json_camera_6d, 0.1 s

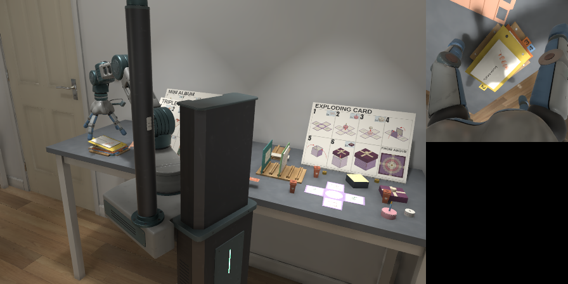R -530 -51 1484, -3 94 34, -41 30 -86, 160, tips 0 -93 157, 120 0 142, 0 93 157, -120 0 142. Base. Camera 557, 3 -94 -33
{"arm": {"position": [-0.530, -0.051, 1.484], "rotation": [0.911, 0.163, -0.379, -0.412, 0.295, -0.862], "gripper": 0.160, "thumb": [0.000, -0.093, 0.157], "index": [0.120, 0.000, 0.142], "middle": [0.000, 0.093, 0.157], "ring": [-0.120, 0.000, 0.142]}, "base": [0.000, 0.000, 0.000]}

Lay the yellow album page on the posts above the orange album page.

{"arm": {"position": [-0.530, -0.050, 1.485], "rotation": [0.911, 0.167, -0.378, -0.412, 0.295, -0.862], "gripper": 0.160, "thumb": [0.000, -0.090, 0.157], "index": [0.124, 0.000, 0.138], "middle": [0.000, 0.090, 0.157], "ring": [-0.124, 0.000, 0.138]}, "base": [0.000, 0.000, 0.000]}
